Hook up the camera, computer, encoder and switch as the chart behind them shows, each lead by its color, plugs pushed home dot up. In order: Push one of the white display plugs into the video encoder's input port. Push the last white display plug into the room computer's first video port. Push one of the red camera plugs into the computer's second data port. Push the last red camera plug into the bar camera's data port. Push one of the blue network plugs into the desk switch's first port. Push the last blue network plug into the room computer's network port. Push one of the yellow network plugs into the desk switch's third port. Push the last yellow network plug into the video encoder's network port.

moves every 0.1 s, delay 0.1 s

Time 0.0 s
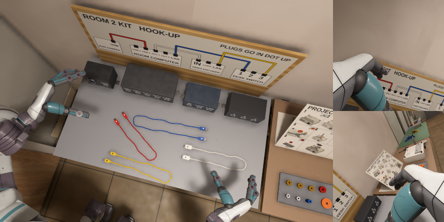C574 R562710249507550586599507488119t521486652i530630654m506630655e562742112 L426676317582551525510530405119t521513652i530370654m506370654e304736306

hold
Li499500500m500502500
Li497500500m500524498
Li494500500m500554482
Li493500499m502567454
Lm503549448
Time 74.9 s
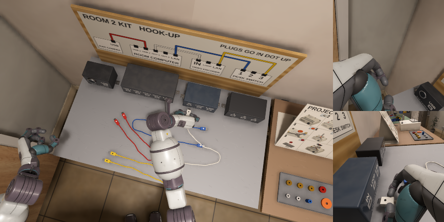C574 R526784330516584553590510458004t523542633i529577635m509556578e516758203 L379721290533570563589499454014t524466634i526418636m509445593e316730163

hold
hold
hold
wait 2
R498498502503496495500
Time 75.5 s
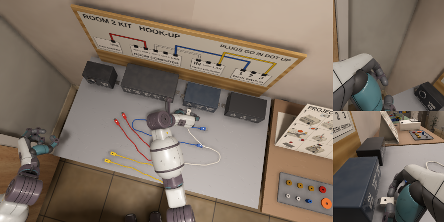C574 R527784331516583553590510458004t523542633i529577635m509556578e515758203 L379721290533570563589499454014t524466634i526418636m509445593e316730163

R497497505505493490500
R498499505504495492500
R500499505502498497500
hold
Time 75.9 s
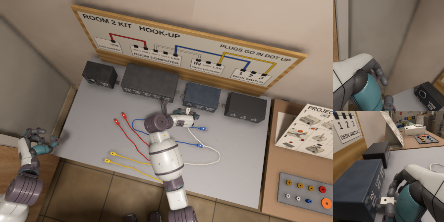C574 R526783333520579558593503464004t523542633i529577635m509556578e518759202 L379721290533570563589499454014t524466634i526418636m509445593e316730163

hold
hold
hold
hold
hold
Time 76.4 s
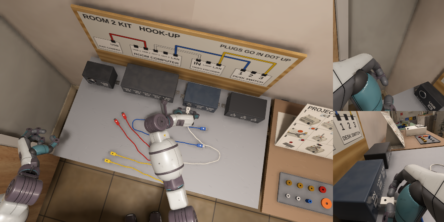C574 R526783333520579558593503464004t523542633i529577635m509556578e518759202 L379721290533570563589499454014t524466634i526418636m509445593e316730163

hold
R501500501500501500500
R501501503499502500500
R501500504
R501500505
R502500505
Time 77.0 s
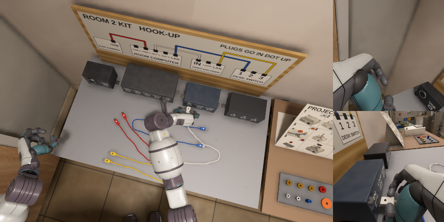C574 R527783335521579557593503463004t523542633i529577635m509556578e517758204 L379721290533570563589499454014t524466634i526418636m509445593e316730163

R502500504
R502500504
R501501504
hold
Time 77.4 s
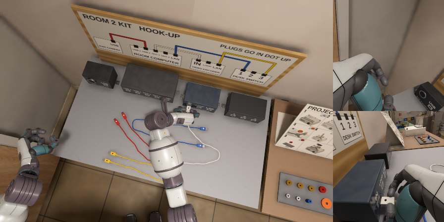C574 R527783335521579557593503463004t522542633i529577635m509556578e517758204 L379721290533570564589499454014t524466634i526418636m509445593e316730163

hold
hold
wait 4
R502501503
R502501505
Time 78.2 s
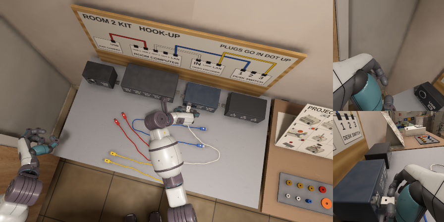C574 R527783335521579558593503463004t522542633i529577635m509556578e517758204 L379721290533570564589499454014t524466634i526418636m509445593e316730163

R502500506
R502500507
R502500508t508524487
R503500509
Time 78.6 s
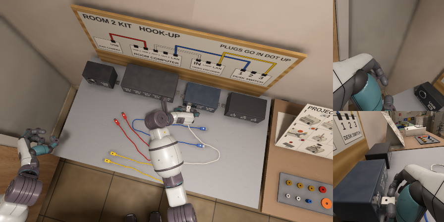C574 R527783336521579557593503463004t521542633i529577635m509556578e517757205 L379721290533570564589499454014t524466634i526418636m509445593e316730163

R503501509
R503502508
hold
R502500505
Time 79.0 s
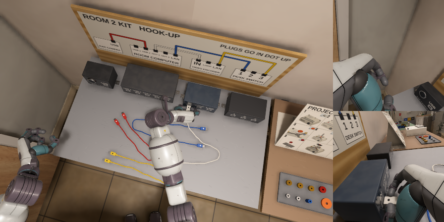C574 R527783338521579558593503463004t522542633i529577635m509556578e517757207 L379721290533570564589499454014t524466634i526418636m509445593e316730163

hold
R502501504
hold
hold
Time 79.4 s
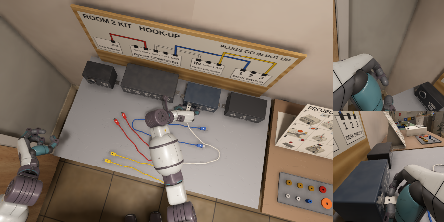C574 R527783338521579558593503463004t522542633i529577635m509556578e516756207 L379721290533570564589499454014t524466634i526418636m509445593e316730163

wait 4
R502501506e503497505
R503501507
R503501509t506524488
R503502510
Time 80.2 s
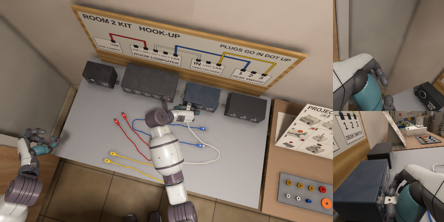C574 R527783338521579558593503463004t521542632i529577635m509556578e517756207 L379721290533570564589499454014t524466634i526418636m509445593e316730163

R504502511
R503502509
R503501509
R504501510500500500500
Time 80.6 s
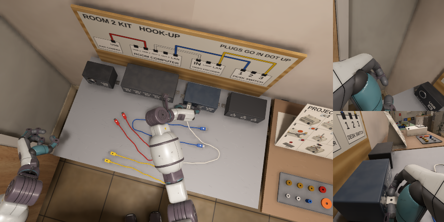C574 R528783340521579557593503462004t520542632i529577635m509556578e517755209 L379721290533570564589499454014t524466634i526418636m509445593e316730163

hold
hold
hold
hold
R503502507
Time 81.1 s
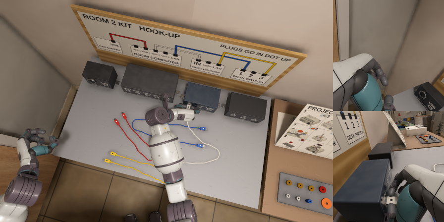C574 R528783340522579558592503462004t520542632i529577635m509556578e517755209 L379721289533570564589499454014t524466634i526418636m509445593e316730163

R502501504
R501501500
R501501498
R500501498
hold
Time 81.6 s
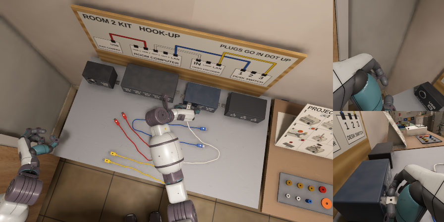C574 R528783340521579558593503462004t521542633i530577635m509556578e517756208 L379721290533570563589499454014t524466634i526418636m509445593e316730163

hold
hold
hold
hold
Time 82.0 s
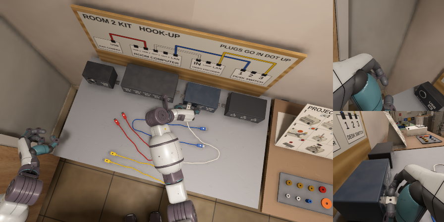C574 R527783340521579558593503463004t522542633i530577636m509556578e517756208 L379721290533570563589499454014t524466634i526418636m509445593e316730163

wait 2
Rt502513494i500488494
Rt500501500i500499500
Rt500499500i500501500
hold
Rt500499500i500501500
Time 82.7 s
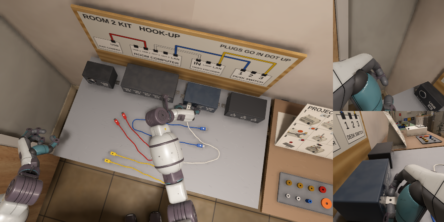C574 R527783339521579557593503462006t521541633i529578636m509556578e517756208 L379721290533570563589499454014t524466634i526418636m509445593e316730163

Rt500499500
Rt500497500i500503500
hold
hold
Rt501498500i499500500m500499505
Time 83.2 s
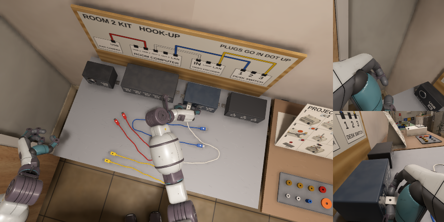C574 R528784339521579557593503462010t522538633i529581636m509556578e517756208 L379721290533570563589499454014t524466634i526418636m509445593e316730163

R499500496t502499500i498499499m500498509
R497501488i497499499m500499510
R495501482m500500508
R495501481m500501506e504507484
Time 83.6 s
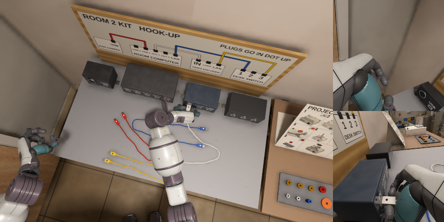C574 R527784336521579557593503462011t523536633i527580635m509554588e517757206 L379721290533570563589499454014t524466634i526418636m509445593e316730163

R496501485m500500504
R499501493
hold
hold
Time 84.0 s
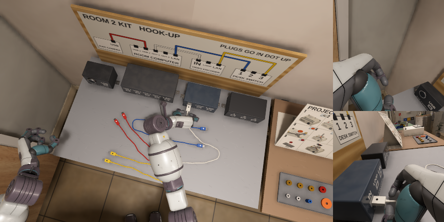C574 R526784331521579558593503462011t523536633i526580635m509554592e518759201 L379721290533570564589499454014t524466634i526418636m509445593e316730163

Rt501503500i500497500
Rt500504500i500495500
hold
Rt500503500i500495500
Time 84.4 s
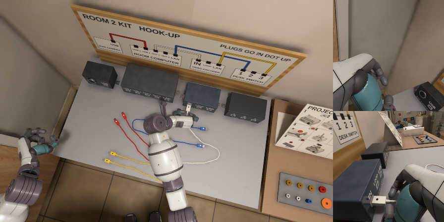C574 R526784331521579557593503462005t524540633i526576635m509554593e518759201 L379721290533570563589499454014t524466634i526418636m509445593e316730163

Ri500495500
Rt501502500i501495500
Rt500499500i500495500
Rt500498500i500495500
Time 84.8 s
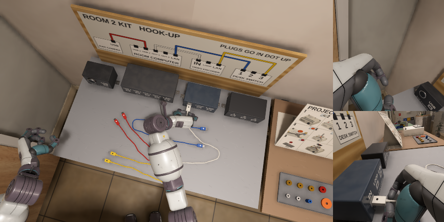C574 R526784331521579557593503462001t524541633i527571635m509554593e518759201 L379721290533570563589499454014t524466634i526418636m509445593e316730163

Rt500500499i500499500
Rt501507498i501496498m500500499
Rt502512496i502491495m500500496
Rt502515494i503488493
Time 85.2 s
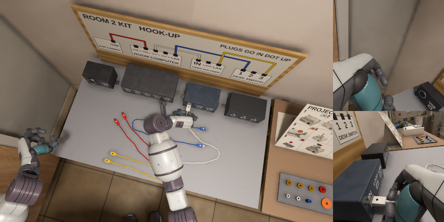C574 R526784331521579557593503462000t525545632i528567634m509554591e518759201 L379721290533570563589499454014t524466634i526418636m509445593e316730163

Rt501510496i502490495m500500496
Rt501510496m500500496
R500500502t501512495i500488494m500500496
R500500503t500509496i500491495m500500496
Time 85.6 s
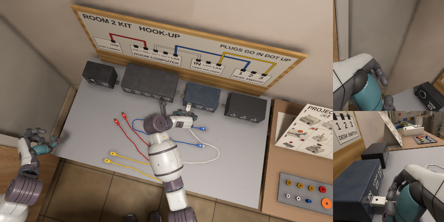C574 R526784331521579558593503462000t524546633i528567635m509554586e518759201 L379721290533570563589499454014t524466634i526418636m509445593e316730163

R501500505t501510496i501490495m500500496
R502501506t502511495i502489494m500500496
R502501508t502513494i502487493m500500496
R503501509i503487493m500501497
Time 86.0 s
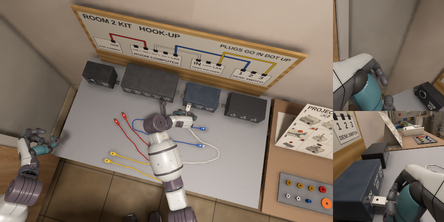C574 R526784331521579558593503462000t524546633i528567635m509554581e518759201 L379721290533570564589499454014t524466634i526418636m509445593e316730163

hold
Rm500501499
R501503508
hold
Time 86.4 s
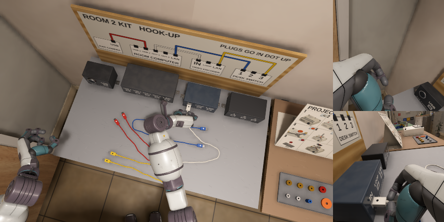C574 R526783332521579558593503462000t521547633i528567635m509555579e518759202 L379721290533570564589499454014t524466634i526418636m509445593e316730163

hold
R500503506
R500503504
R499503502
R499503500
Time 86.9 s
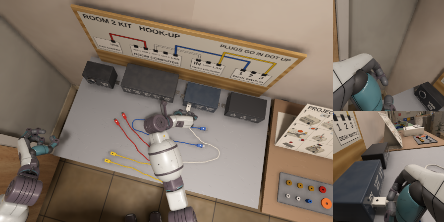C574 R526783332521579558593503462000t522547633i528567635m509555579e518759201 L379721290533570564589499454014t524466634i526418636m509445593e316730163

hold
R499501501
hold
hold
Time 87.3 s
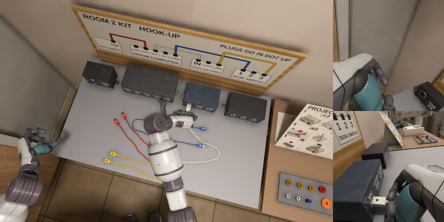C574 R526784331521579558593503462000t522547633i528567635m509555579e518759201 L379721290533570563589499454014t524466634i526418636m509445593e316730163

Rt504513493
Rt504509495i502492495m500500503
Rt503501498i500501498m500498508
Rt502495500i498508500m500499509
Rt502494501i498509501m500500508
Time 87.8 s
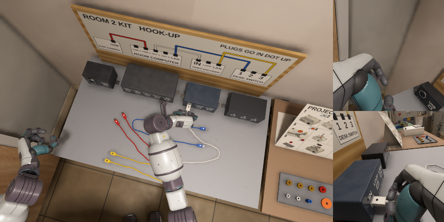C574 R526784332521579558593503462000t523546632i528569634m509554586e517759201 L379721290533570563589499454014t524466634i526418636m509445593e316730163

Rt501493501i498508501m500501507
Rt501497501i500503501m500499504
Rt501498501m500500503
R500499500i500499500
R499494497
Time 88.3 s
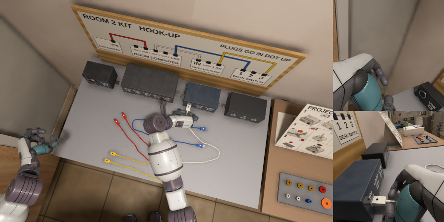C574 R526784331521579558593503462004t524541633i527576636m509554592e517759201 L379721290533570563589499454014t524466634i526418636m509445593e316730163

R499487494t501498500i500501499
R498482489500497500500t500495500i499505500
R497481485500493500500t500492500i499508500e516504484
R496484481501488500500i499507500
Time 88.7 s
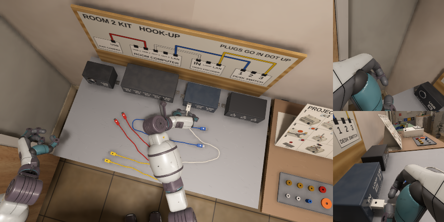C574 R525779329520579558593503464007t525539634i526577635m509554593e518760199 L379721290533570563589499454014t524466634i526418636m509445593e316730163

R496488479501484500500
R495492477501481500500
R495492477501481500500
R495492477501481500500e536499465
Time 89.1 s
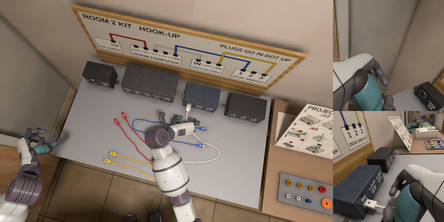C574 R523773319505578562599503488017t525532634i525584635m509554593e533762183 L379721290533570563589499454014t524466634i526418636m509445593e316730163

R495492478501480501500
R496493477500480501500
R496493477501481501500
R495492478501481501500e541487469
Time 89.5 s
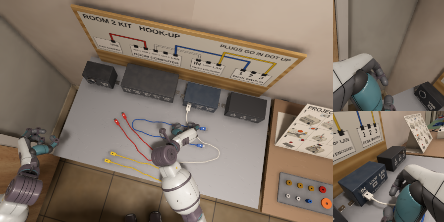C574 R520770311489577562599503513017t525532634i525584635m509554593e544761172 L379721290533570563589499454014t524466634i526418636m509445593e316730163

R495493478501480501500e543483471
R495494478501480501500e544481472
R495497478501480501500e543478473
R496499478501481501500e543475475
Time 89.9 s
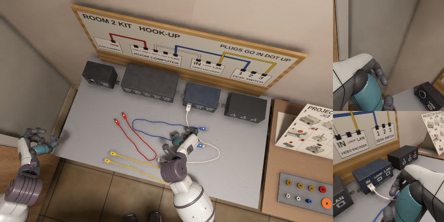C574 R518767301472576558592503540017t525532634i525584635m509554593e562755160 L379721290533570563589499454014t524466634i526418636m509445593e316730163

R496501479501481501500
R496507478500480502500
R495507479501480502500
R496508479501480502500
